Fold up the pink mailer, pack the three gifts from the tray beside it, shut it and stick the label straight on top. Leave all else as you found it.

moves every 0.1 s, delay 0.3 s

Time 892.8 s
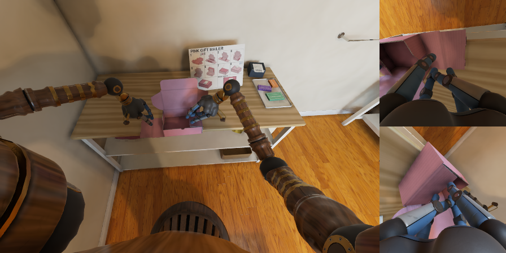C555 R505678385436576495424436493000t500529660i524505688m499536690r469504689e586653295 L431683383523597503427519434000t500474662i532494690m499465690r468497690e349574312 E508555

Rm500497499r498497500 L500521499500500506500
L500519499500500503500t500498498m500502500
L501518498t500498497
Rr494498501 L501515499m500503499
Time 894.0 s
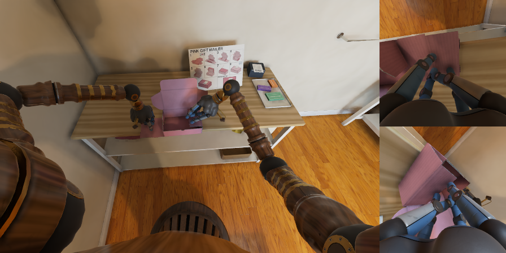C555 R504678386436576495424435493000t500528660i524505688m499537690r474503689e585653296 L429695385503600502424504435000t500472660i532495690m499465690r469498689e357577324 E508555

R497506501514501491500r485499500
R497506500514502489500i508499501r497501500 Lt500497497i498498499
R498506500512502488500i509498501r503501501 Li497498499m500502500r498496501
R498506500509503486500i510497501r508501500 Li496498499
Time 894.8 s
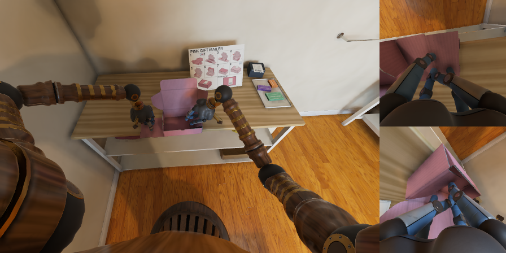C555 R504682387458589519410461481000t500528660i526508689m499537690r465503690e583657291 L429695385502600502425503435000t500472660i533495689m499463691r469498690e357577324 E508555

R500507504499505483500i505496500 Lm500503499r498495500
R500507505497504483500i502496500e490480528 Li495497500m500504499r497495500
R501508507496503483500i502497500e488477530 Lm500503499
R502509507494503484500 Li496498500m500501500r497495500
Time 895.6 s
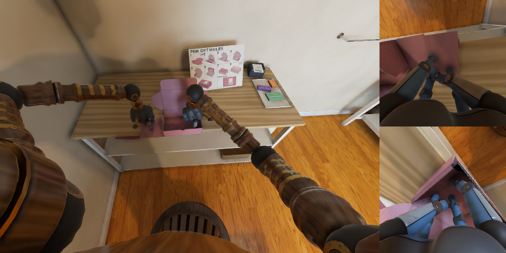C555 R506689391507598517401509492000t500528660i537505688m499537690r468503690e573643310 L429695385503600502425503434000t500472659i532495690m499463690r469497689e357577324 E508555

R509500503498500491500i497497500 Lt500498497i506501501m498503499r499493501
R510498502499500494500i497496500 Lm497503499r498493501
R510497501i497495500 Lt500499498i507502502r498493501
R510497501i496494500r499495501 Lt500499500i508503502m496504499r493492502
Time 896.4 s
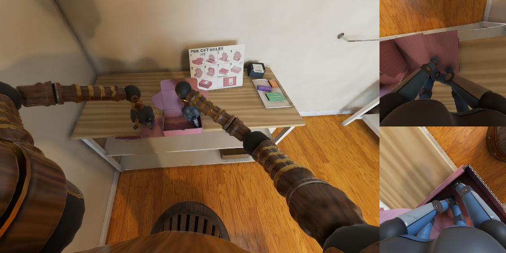C555 R512690392530595508405530492000t500528660i534511690m499537690r468510690e568636317 L430696385502600504425505434000t500472659i524492688m499464690r473496689e357577323 E508555

Ri499489500r504490499 Lm499507498r490499501
Ri499489500r501489500 Li514506501r489500501
Ri497489499r501489500 Lt500499499i514506502m499507498r488501502
R503503501t500500499i500490500r501488499 Li517506504m499507498r486502502
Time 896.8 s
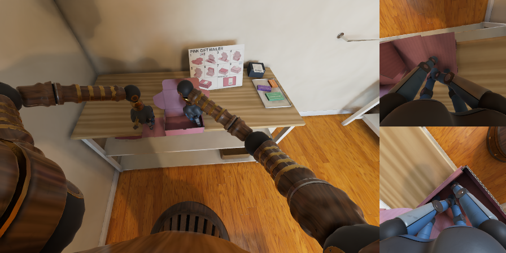C555 R513689393530595508405530492000t500528660i531508690m499537690r467509690e569636317 L430696385503600504425505435000t500473660i526492688m498465690r471488689e357577323 E508555

R503506502 Li512505504m498508498r485503502
R502508503r502489499 Li519505505r485504502
R503509503t500503497i504492500r502489499 Li518506504r484505502
R506505502499500499500t500503498m500497499r503490499 Li511506504m500502499r484506501
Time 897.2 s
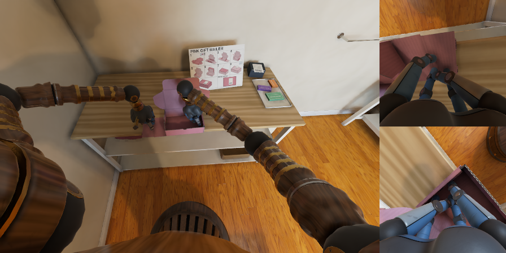C555 R513690393530595508405530492000t500528660i527505689m499537690r467505689e568636317 L430696385504600505425507435000t500473660i531494686m499466690r473489689e357578322 E508555

R508501501i505494500 Li517506504m501500499r483507501
R510499501t500503497i507494500m500498499r502490500 Li509506504r482509501
R511498501t500501500i507493500 Li514507504m500499500r488510501
R512497501i507492500r501488500 Li514507504m500501500r488511502
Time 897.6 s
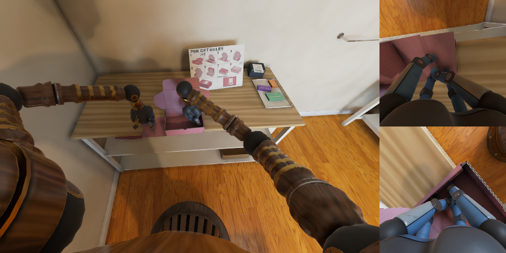C555 R513691394530595508405530492000t500528660i526504689m499536690r471504688e568636317 L430696385504600504425506435000t500473660i532494687m498468689r473488689e357578323 E508555

R512496501i507490499m500494499r498486501 Li512507503m500501500r489512502
R512496502t500501499i503488498m500493499r496484501 Li513507503m500502499r490513503
R513496502i503487499r495483502 Lm500503499r491513503
Ri505486501m500498500r493482502 Lt500499499i512509503r491513504
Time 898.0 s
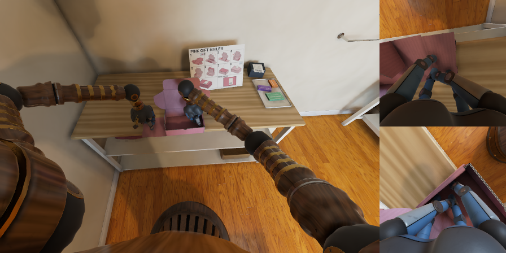C555 R515690394529595508405530491000t500529660i531509688m499536690r473508688e570636317 L431696385505600502424505435000t500473660i529494688m499466689r465492687e357578323 E508555

Rt500501499i504486502r492481502 Li511510503m500501500r491512504
Ri503486502m500498499r493481501 Li511512503r491510503
Ri503485502r492480502 Li507513502r491509503
Ri503484502m500498499r491479502 Lt500499499i507514502m500502500r492507502
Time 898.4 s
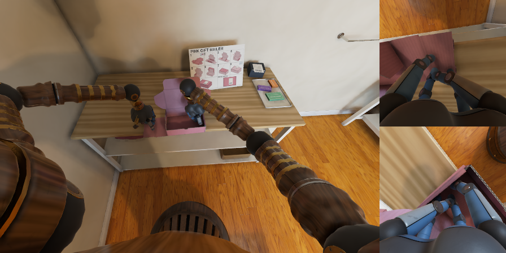C555 R516689394529595508405529491000t500528660i532508686m499536690r472509689e571636317 L431696385505600503424506435000t500473659i534491689m499467688r466498688e357578323 E508555

R504501501501500499500i503484502m500501500r491478502 Li506515502
R502504501500500500500i504485502m500502500r491477501 Lt500498499i505516501m500503500r492505502
R502506501499501502500i502486502 Li505516501m500505499r495504502
R502507501499501503500i501489501r491481500 Li499516500r493503503
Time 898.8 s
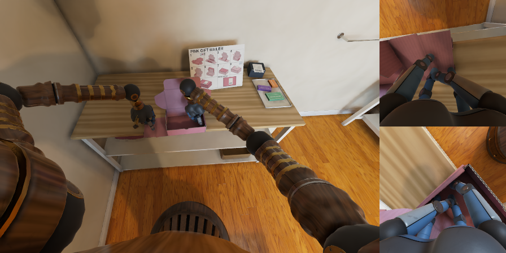C555 R516689394529596507405529491000t500529660i531506687m499536690r470507690e571636317 L431695385505600503425506434000t500472659i535491690m499466689r467501689e357578323 E508555

R504511501498501505500m500499500 Lt500499499i497514499m500502500r493503502
R505514502497501507500i502492501m500494499r490486500 Li505513500r490502502
R506515502497501508500t500501499m500494500 Li501511499m500501500r494502501
R506514501497500508500i503494501m500497500r490488500 L496515497i507509501m500501500r490502502
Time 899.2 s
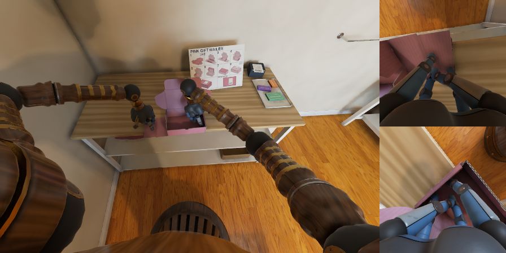C555 R514690394525597506404525490000t500529659i531499689m499538690r469499690e570637317 L431695386504600504425505434000t500472660i534495691m499466689r469500689e357578323 E508555

R505510500i504495501m500498500r489489500 L497503497r489502502
R505508500499501501500i505500501m500498500r489490500 L497490497e498492499
Rt500501499i506502501m500498499r489491500 L499478498501500499500i503501500r496503500e495486496
Ri503502501m499498499r488494500 L502471499501500496500i496491499r502498499e492486492
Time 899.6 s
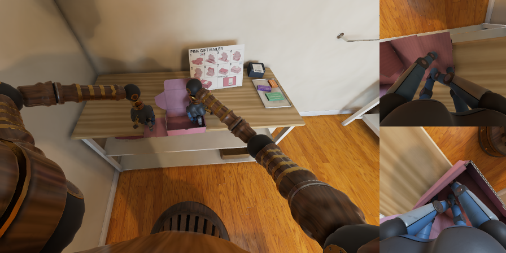C555 R514694394512599502401512489000t500528660i532497690m499534690r469496690e573639314 L430695385504600502425504434000t500472660i534501690m499464690r469497690e357577323 E508555

Rt500501498i505505501 L503475498500500493500i495489499r506497498e488495486
Rt500500499i504507500m499498499r487497500 L504481498501500489500i495491499r505497499e485503481
Rt500499500i499507499m500499500r490500499 L504487499501501485500
Ri497504499m500498500r491501499 L504490500501501482500
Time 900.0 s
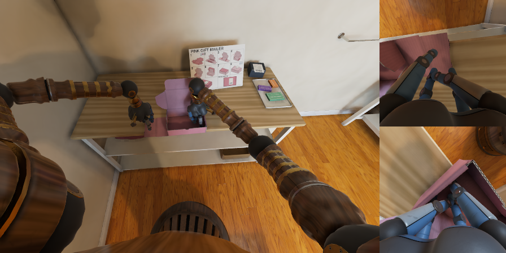C555 R515695394511599501401511489000t500528660i534498691m499532689r468494690e574639313 L430688384506600503425506434000t500472660i537504690m499463690r463500691e355573320 E508555

Ri496501499 L504492500502500481500
Rm500497500r498501500 L505492499502499482500
Rm500499500r506506501 L505492499502500482500t500498499m500503500
Rm500498500r509508501 L505492500502500481500e493534472
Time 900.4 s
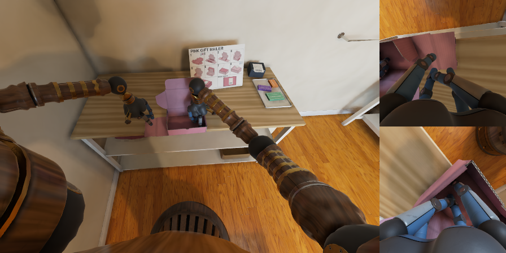C555 R515694394511599501401511490000t500527660i535505690m499532689r457495688e574639313 L433681384530595504428525435000t500472660i532495689m499463690r468497690e345579305 E508555

Rt500500499i499500500r509507501 L505492500502500481500t500499499m500504499
Rr506503500 L504493499502500482500t500498498
Rr506501500 L505493499502500481500t500499498m500504499
Rm500498499 L507493500501500481500t500499499m500504499
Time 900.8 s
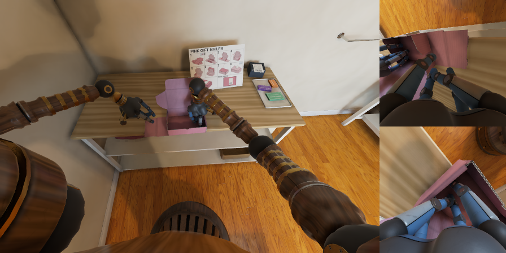C555 R515695394511599501401511490000t500526661i533505690m499532689r460500689e574639313 L435677384552585506437543436000t500472660i532495689m499462691r468497690e342590296 E508555

L511494500500499482500m500503499e511538486
Rt500501499 L514494501500498482500t500499499e513536489
L519494501499498482500t500500499m500502500e516537492
R502506498t500501499m500499500 L523494502499497482500m500501500e519537494
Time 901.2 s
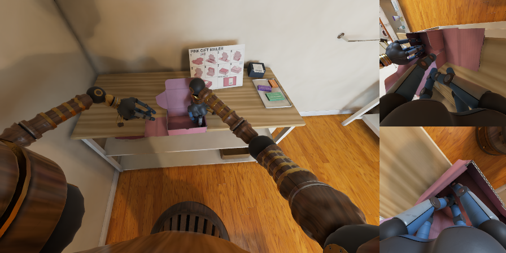C555 R515695394511599501401511490000t500525661i532505690m499532689r466503690e574639313 L438673384574567508452561437000t500472660i532495689m499463690r468497690e343607285 E508555

L527494503498496482500t500497498
Rm500498500 L527495503497496484500t500498499m500503499
Rm500497499 L517497501498498490500t500499500
Rt500501499m501495499 L506499500t500499499m500502500
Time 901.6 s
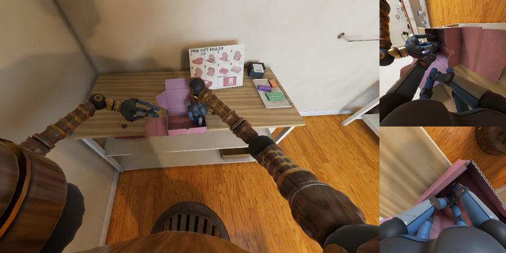C555 R515695394511599501401511490000t500526660i532505690m499532689r468503690e574639313 L447670385590542511475571434000t500473660i532495689m499464690r468497690e352626280 E508555

Rm501494499
hold
Rm500492498 Lm500504499
Rm500491497 Lt500499499m500505499
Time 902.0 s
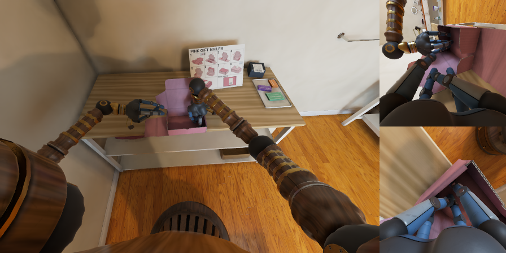C555 R515695394510599501401511490000t500526660i532505690m499532689r468503690e573639313 L453668386594531512485572432000t500472660i532495689m499463690r468497690e355631279 E508555

Rt500501499 L502500499
Rm501489497
Lt500500499m500504499
Rm501489497
Rt500500499m501488496
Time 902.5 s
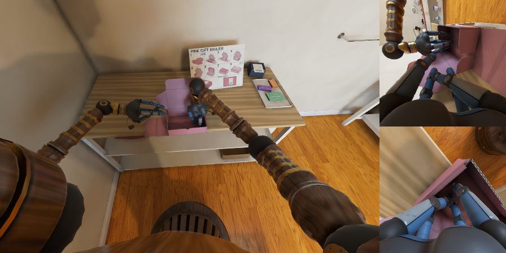C555 R515695394510599501401511490000t500526660i532505690m499530688r468503690e574639313 L453668386594531512485572432000t500472660i532495689m499463691r468497690e355632279 E508555

Lt500502502
Rt500500499m500488496 Lt500509508i506500501m500496500r494500501
Rt500501499m500489496 Lt500543525i534501502m500468501r466501502
Rm500488495 Lt500582529i572504493m501429492r428502492
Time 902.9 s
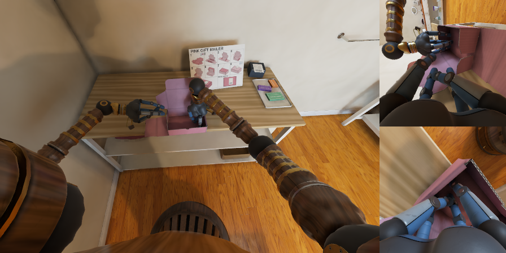C555 R515695394511599501401511490000t500524661i532505690m499528688r468503690e574639313 L453668386594531512485572432000t500473660i532495689m499465690r468497690e355632279 E508555

Lt500611513i587505479m501414479r413503479
Rt500500499m500488495 Lt500618478i571504473m501428472r428502473
Rt500500499m501489496 Lm500460479
Rm500499499 Lt500540477i522501485m500479485r478500485
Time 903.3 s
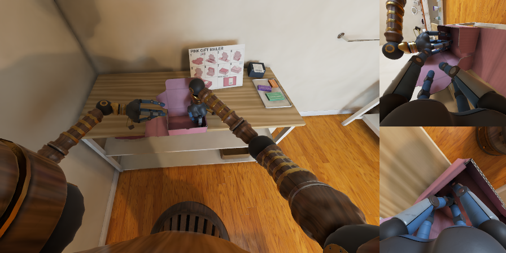C555 R515695394511599501401511490000t500524661i532505690m499527687r468503690e574639313 L453668386594531512485572432059t500515685i563496692m499436691r438498692e355632279 E508555

Rt500501499m500506500r500499500 Lt500515488m500491493
Rm500508501
Rt500502499i501499500m500509501 Li502500498
Rt500501500m500508502r500498500 L502500500
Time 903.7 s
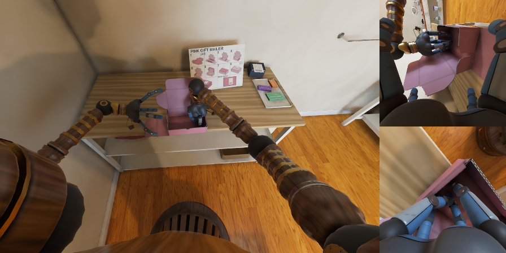C555 R515695394512599501401512490000t500524660i532506690m499527686r468504690e573639313 L453668386594531512485572432195t500632663i635500664m500365664r365500664e355631279 E508555

R501505498t500501500i501498500m500506503 L510502500
R501506498t500502500m500502503 L519504500501500500500
R501507499m500502503 L523504500e507505508
Rm500502502 L522504501e506503509
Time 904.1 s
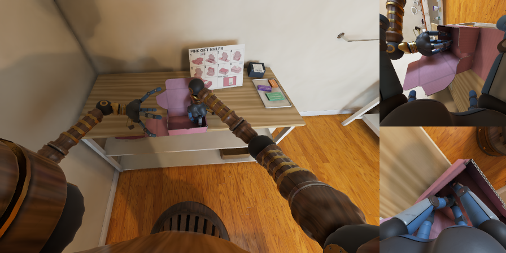C555 R515695394512599501401512490000t500526659i532506689m499531686r468505690e573639313 L454669386594531512485572432195t500637659i637500662m500362662r362500662e356632280 E508555

Rt500501499r500498500 L521504501e506503509
Rt500501499i499500500m499502501 L521503501501500500500e507504508
Rt500500499 L519501501
Rt500500499 L518500501
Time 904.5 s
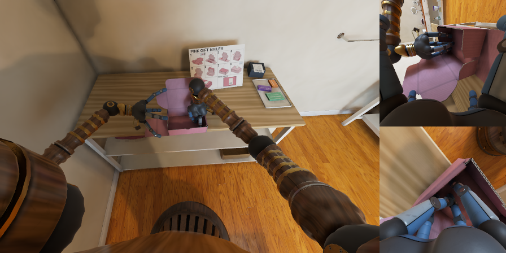C555 R515695394511599501401511490000t500525661i533505690m500529688r468504690e573639313 L463671387594531512485572433195t500637659i637500662m500362662r362500662e359634283 E508555

Rm499501500r499498500 L517499501
R502508498m499500500 L517498501499500500500
Rr499498500 L516498501
Rt500501499m498501500r499498500 L514498502t500496504i497500502m500503502r503500502e503498510
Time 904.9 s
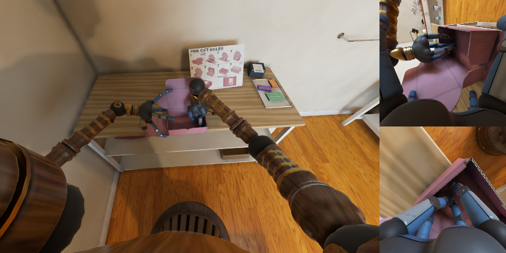C555 R515695394511599501401511489000t500524661i532505690m500528688r469504690e573639313 L471672388594531512485573433195t500637659i637500662m500362662r362500662e361635286 E508555

Rm498500500 L509498502499500500500t500490509i490500505m500510505r510500505
Rm498499500 L502498501498500500500t500487511i487500508m500513508r513500508
Rm498500501r500498500 L499497501t500501499i488500508m500512507r498500499
Ri501501500m498499500 L499496502499499500500t500499500i502500499m500498499r500501500
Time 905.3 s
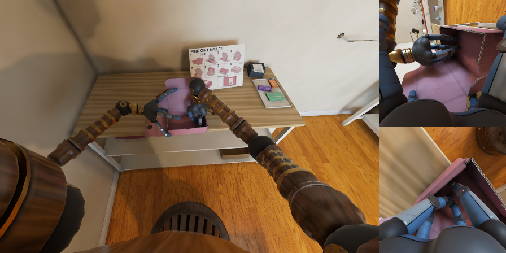C555 R515695394510599501401511489000t500524661i532505690m500528687r468503689e573639313 L477671388594531512485572433195t500636660i637500662m500362662r362500662e362635289 E508555

Rm498497500 L499496502499499500500t500494502i493500502m500507502r511501505
Rm498496499 L499498502499500500500t500482508i481500506m500519507r526500511
Rm499495499r501499500 L499498502498500500500t500477510i470500510m500530511r532500513
Rt500501499m499494498 L499496502t500481508i475500508
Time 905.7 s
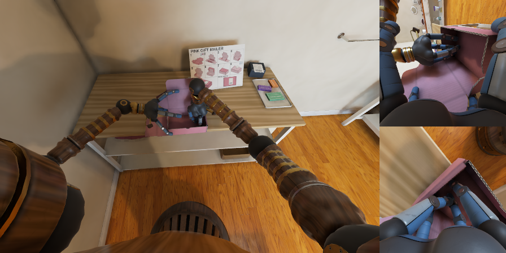C555 R515695394511599501401511489000t500524661i532505689m499528687r468503689e573639313 L477670389594531512485570431195t500632664i626500669m500373668r366500664e362634290 E508555

Rm499493498r501500500 L499496501499500500500t500475512i475500508m499521507r529502511
Rt500501499m499493498r500500501 L499496502499500500500t500482510i493500504m499500502r518507508
Rt500501498m499493498 L499497502499500500500t500487508i505500501m499487498r511511506
Rt500501498m499492498 L499497502t500491504i515500497m499479494r506513503
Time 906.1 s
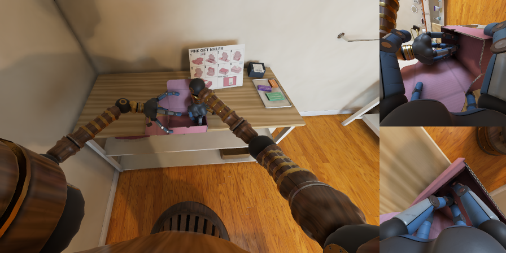C555 R515695394511599501401511490000t500523662i532505689m499527687r469503689e574639313 L476670390595531511486569429195t500620670i598500678m501401678r384496673e362633291 E508555

R501509497t500501498m500491498r498500500 L499499502500499500500t500492504i516500496m499483494r503511502
Rm500490498r499500500 L500502501t500492504i513500497m500488496r501509501
Rt500501498m500490497r500500499 L500503501t500492504i510500497m500492497r500507500
Rt500502497r497500500 L500502500i507500497r499506500
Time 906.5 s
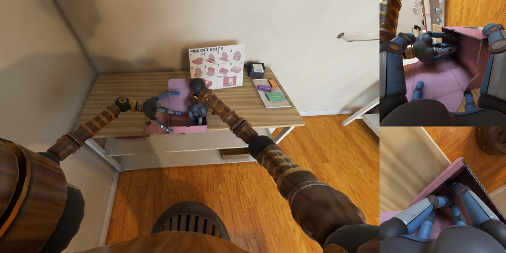C555 R515695394511599502401511490000t500522662i532505689m498526687r468503690e573639313 L475669391595531509485568428195t500622672i601500680m500392678r384494674e362633292 E508555

Rt500502497m501491497 L501501500t500492504i505500498r500505500
Rm501492498r492500501 Lt500493503i504500498r500504500
Rt500503497r492500502 Lt500494503
Rt500504496r493500502 Li502500499r500504500
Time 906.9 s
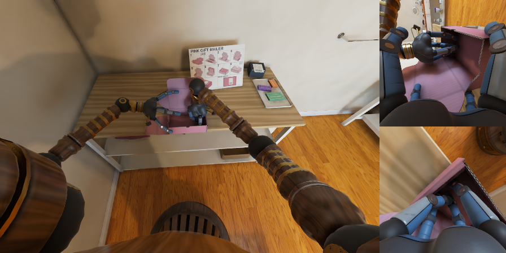C555 R515695394511599501401511490000t500521662i531505689m498525687r474503689e573639313 L475671391595530509485568428195t500623672i613500676m501384675r381497673e363634292 E508555

R502507497500501499500t500505495i502501501m502494498r492500501 Li502500499
R503507498501507498500t500508496m502495499r497500500
R503507498502513497500t500508495
R504507498503516497500t500503495i504501501m501495498r498499500 Lt500495503m499498499
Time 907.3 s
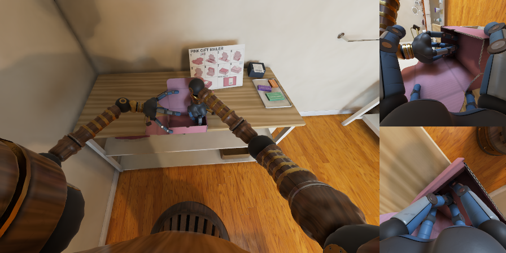C555 R515695394511599501401511490000t500521662i531505689m498525687r470504690e573639313 L475671391595531509485568428195t500623672i616500675m501384675r380497673e363633292 E508555

R504507498503517496500t500499496i500500499m500497498r499498500
R504507499503518496500t500499497i502500500
R502507499504518496500m499498499r500497500 L500500500
R503507499505518496500t500502498i498502499m499506501r500496500
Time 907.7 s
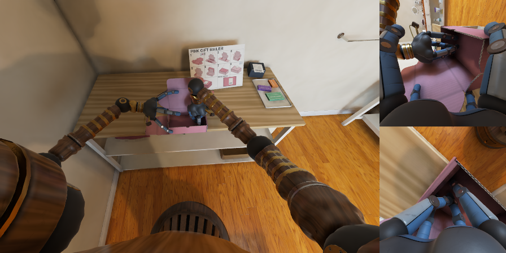C555 R516695394514599502401514509000t500522662i533505690m501527688r467506689e571640313 L475671391595531509485568428195t500623672i617500674m501383674r379497672e363633292 E508555

R503507498505517496500i497504499m499509502e495503498
R502507498506517496500i496506499m500508502r501496500e495503498 Lt500495502
R502507498507517495500t500502499i497507499m500508502r501495500
R502507497507517494500t500503500i497508499m499506502
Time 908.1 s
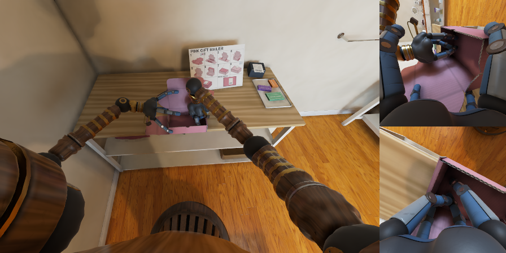C555 R516694394519598500407518532000t500521660i535501690m499527687r467505689e568640313 L475671391595531509485568428195t500623672i617500674m501383674r379497672e363633292 E508555

R501507496507517493500t500503500m498505502r499491501
R502506496507517493500i500509500r497490501
R502506495507516493500t500502499i501510500m496507503r496490501
R503506496505511496500i503511501m496506503r494489502
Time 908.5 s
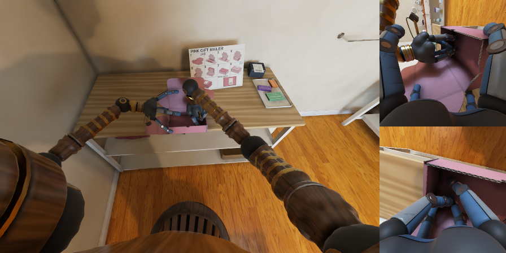C555 R516694393525597501418521554000t500524659i530499689m501529687r471508688e565640313 L475671391595531509485568428195t500621673i617500674m501383674r379496672e363634292 E508555

R504507498502505498500i506511501m496505502r492489502
Rt500502498i508509502m496506502r491488502
Rt500501498i510508502m495510502
R505507500500501499500i507507501r488487503
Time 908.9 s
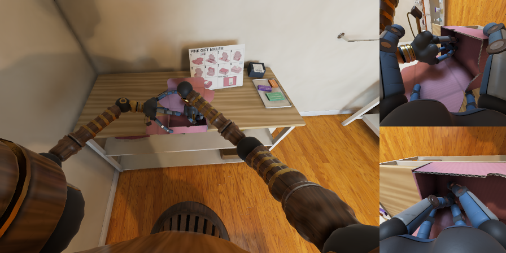C555 R515694392533594503432521570000t500524660i525504688m501529688r473507688e561641313 L475671391595530509485568428195t500621673i617500674m501383674r378496672e363634292 E508555

R504507501498495500500i514507502m495511502r488487503
R503507502496489501500t500501499r487486503
R503507503495486502500t500501499i513506502m496512503r485488503
R502506503494485503500i513505503
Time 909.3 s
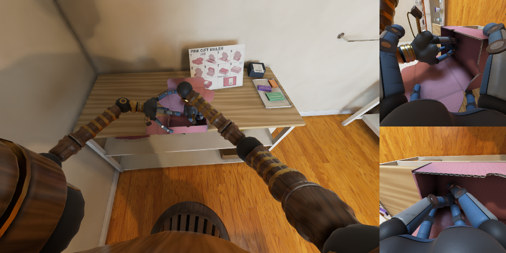C555 R515694392533594503431522569000t500523660i524506688m500529689r474505688e561641313 L475671391595530510485568428195t500621673i617500674m501383674r378496672e363634292 E508555

R502502503494484504500i515503503m499513503r482494504
R501497503495484505500i514502503m501514503r481495504
R501489502496484506500m502512502r482496503
R502479501496485506500t500502499i501497501m503507501r486497502
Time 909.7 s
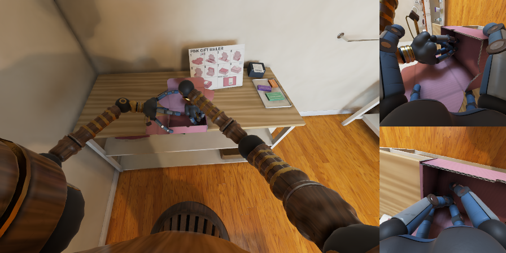C555 R515693394528596502415524547000t500523660i531511689m495531689r472498689e564639314 L475671391595530510486568428195t500621673i617500674m501383674r378496672e363634292 E508555

R504470501496485508500t500502499i493495499m503497499r490498501
R505466501497485509500t500503499i491495499m502494499
R508467501498486510500m501494499r495499501e519490505
R511471500498487511500t500502499m501495499r496500500e525489505
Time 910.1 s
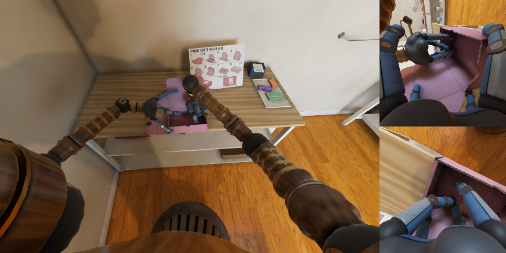C555 R515686394518598501405518525000t500525659i539509691m498540691r457497691e569637315 L475671391595530510486568428195t500620673i617500674m501382674r378496671e363634291 E508555

R516479499498488513500t500502500m500497499r505502499e532491501
R519488498498489514500r513506498e535495496
R523496497499491516500r513506498e536500490
R523502496499493516500m500499500e530507484
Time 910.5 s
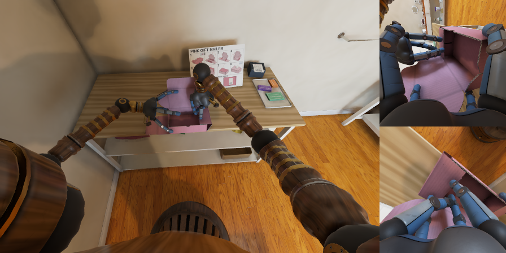C555 R519674395502600501400502505000t500527659i532506690m499535690r455498692e580634316 L475671391595531510486568428195t500620673i617500674m501382674r378496671e363634291 E508555

R515503497499496510500
R505501498
Ri502499500m500499500
Ri500499500m500498500
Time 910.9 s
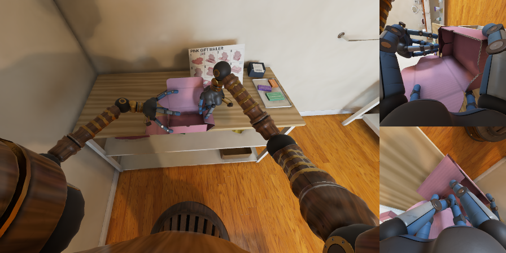C555 R526674394484599499401484495000t500528659i532506690m499537690r467503690e590635312 L474671391595531510486568428195t500620673i617500674m501382674r377497671e362633291 E508555

hold
Ri499500500m500497499
R502499499m500495499
R502499498
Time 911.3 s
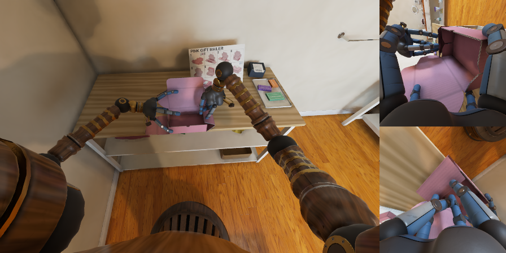C555 R526674394483599498402483494000t500528659i533505690m499538691r467503690e592636311 L475671391595531510486568428195t500620673i617500674m501382674r377497671e362633291 E508555

Rm500498500
Rm500497499
Rm500496499
hold
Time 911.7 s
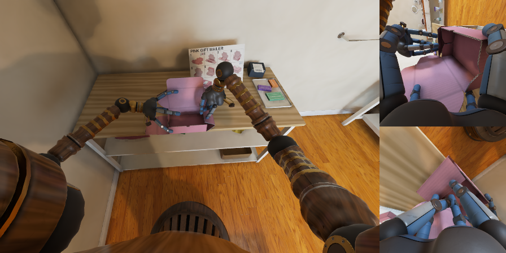C555 R526674394483599498402483494000t500528659i532505690m499537691r467503690e592636311 L475671391595531510486568428195t500620673i617500674m501382674r377497671e362633291 E508555

R505497499500499505500m500498500
R512493499500499512500
R519493499499499517500
R521498499498499519500m500496499
R521504499498499519500
R521509500499499519500
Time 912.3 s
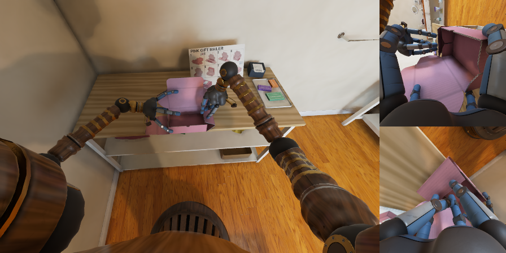C555 R529672394472596498404472493000t500528659i532505690m499538691r467503690e596639306 L475671391595531510486568428195t500620673i617500674m501382674r377497671e362633291 E508555

R521512501499500519500
R520514500498500519500
R519516501498500519500t500500499
R516519500499500518500
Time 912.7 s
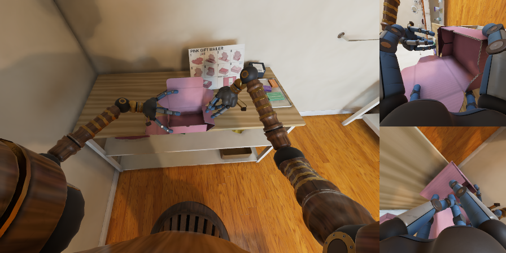C555 R537674394446584495417445493000t500528659i532505690m499536690r467503690e599644299 L474671391595531510485568428195t500620673i617500674m501382674r377497671e362633291 E508555

R512521500499501517500
R506521499499501516500
R500517499499500512500
R494510498499500508500
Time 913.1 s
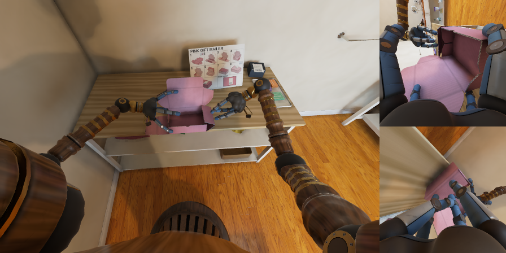C555 R544681394424565493435424494000t500528659i532505690m499536690r467503690e599647295 L474671391595531510485568428195t500620673i617500674m501382674r377497671e362633291 E508555

R490503498500500505500
R487497497i502500500
R485494497 L501499499
R484493497500500499500i501499500
